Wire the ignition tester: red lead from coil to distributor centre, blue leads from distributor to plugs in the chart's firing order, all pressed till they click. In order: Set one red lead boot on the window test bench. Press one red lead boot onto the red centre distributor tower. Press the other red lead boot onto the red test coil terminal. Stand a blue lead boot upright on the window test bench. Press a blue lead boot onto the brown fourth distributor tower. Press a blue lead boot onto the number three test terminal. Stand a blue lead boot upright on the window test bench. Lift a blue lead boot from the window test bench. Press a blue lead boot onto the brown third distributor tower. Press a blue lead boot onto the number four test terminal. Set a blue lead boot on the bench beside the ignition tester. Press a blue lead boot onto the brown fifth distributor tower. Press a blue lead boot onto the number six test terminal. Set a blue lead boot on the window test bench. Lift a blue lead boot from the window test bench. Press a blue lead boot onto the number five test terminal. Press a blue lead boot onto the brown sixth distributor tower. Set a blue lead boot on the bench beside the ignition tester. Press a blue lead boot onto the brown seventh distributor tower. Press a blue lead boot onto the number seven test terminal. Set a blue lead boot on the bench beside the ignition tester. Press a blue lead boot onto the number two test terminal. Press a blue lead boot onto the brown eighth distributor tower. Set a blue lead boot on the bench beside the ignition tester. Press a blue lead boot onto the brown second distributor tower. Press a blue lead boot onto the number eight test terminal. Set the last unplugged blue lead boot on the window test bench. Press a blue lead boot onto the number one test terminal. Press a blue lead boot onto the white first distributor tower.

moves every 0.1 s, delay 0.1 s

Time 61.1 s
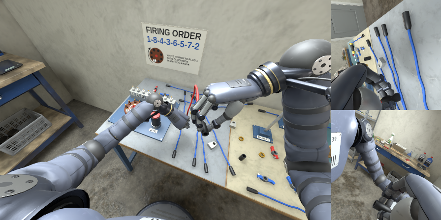C548 R522566289471594484404471507011t514534624i523559625m506560625r490544556l478542551e597592272 L521633348549568554446475580008t516468625i524445626m507443626r490457556l478458551e428613296

R506529490516494495500 L493494512498497502500
R505529495515493495500 L492493515498497502500
R502529501515493495500 L490491517497497503500
R500528511515493496500 L488489520496496503500
R498527520515493496500 L487487524496496503500
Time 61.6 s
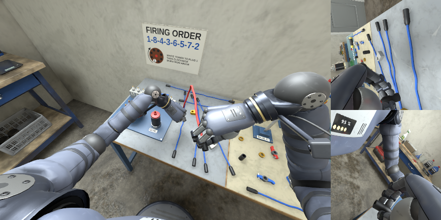C548 R525582289480597510403481488011t514534624i523559625m506560625r490544556l478542551e599600264 L516628356543573553442477578008t516468625i524445626m506443626r490457556l478458551e429608302

R498529527515494497500 L485485528498497501500
R498531531515495498500e493515489 L483482531500499499500
R500534533516496499500 L481479533502500496500
R501536533516496500500 L481477534503501493500
R504540530516496500500 L481478533504502491500
